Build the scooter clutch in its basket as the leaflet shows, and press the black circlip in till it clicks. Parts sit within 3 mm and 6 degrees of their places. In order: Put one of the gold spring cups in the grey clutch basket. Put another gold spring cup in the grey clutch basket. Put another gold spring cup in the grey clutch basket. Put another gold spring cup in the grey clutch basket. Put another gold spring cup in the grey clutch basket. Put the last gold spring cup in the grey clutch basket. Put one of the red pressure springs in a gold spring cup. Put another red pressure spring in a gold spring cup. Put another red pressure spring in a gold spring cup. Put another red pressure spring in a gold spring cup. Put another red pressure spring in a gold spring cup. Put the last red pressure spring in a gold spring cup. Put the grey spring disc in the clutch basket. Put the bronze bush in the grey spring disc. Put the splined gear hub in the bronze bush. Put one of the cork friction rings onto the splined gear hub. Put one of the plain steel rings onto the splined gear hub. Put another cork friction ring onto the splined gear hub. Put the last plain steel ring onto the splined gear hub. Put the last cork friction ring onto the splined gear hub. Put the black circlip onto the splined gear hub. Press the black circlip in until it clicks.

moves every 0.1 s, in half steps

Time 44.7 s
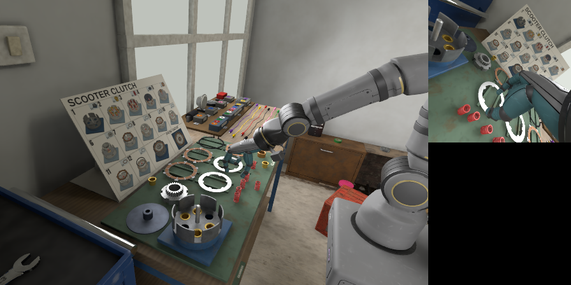C527 R526591391493600505409492540021t513516605i513562605m506537562e620509361

R597526619483550505500
R597526619483550505500
R599524618483552505500
R599524618483552505500
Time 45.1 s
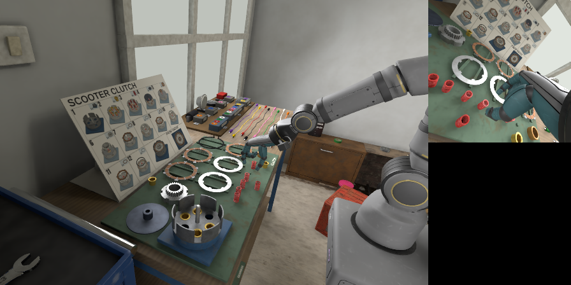C527 R541596409490599497423494564021t513516605i513562605m506537562e624509361

R596524615483550505500
R584522601486542504500
R568520583488534503500
R544514556
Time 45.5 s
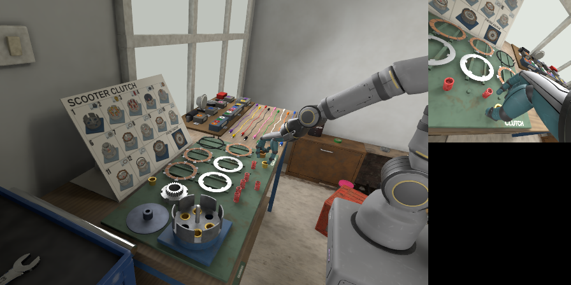C527 R554599425486599491441499581021t513516605i513562605m506537562e624509364

hold
R510504514499504498500
hold
R501500502
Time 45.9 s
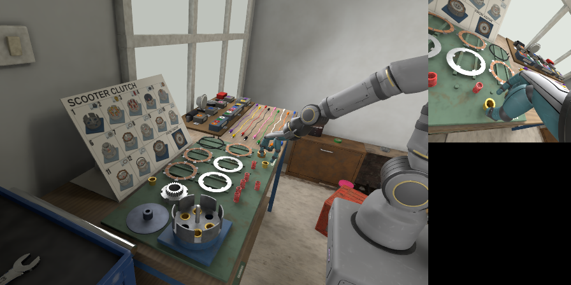C527 R557600429486599490445500583021t513516605i513562605m506537562e623509365

hold
hold
R499512502
R499522504
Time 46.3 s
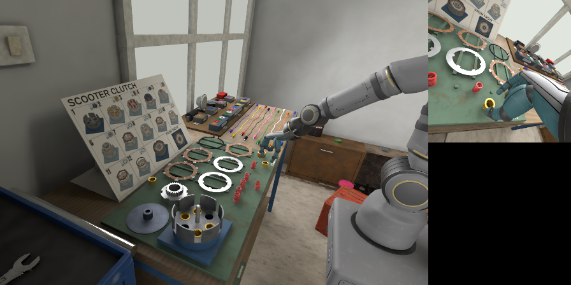C527 R557600429486599490445500583021t513516605i513562605m506537562e623509366

R499532504
R499532502t500504500i500497500
R501528502t500506500i500495500
R501522502t500506500i500495500
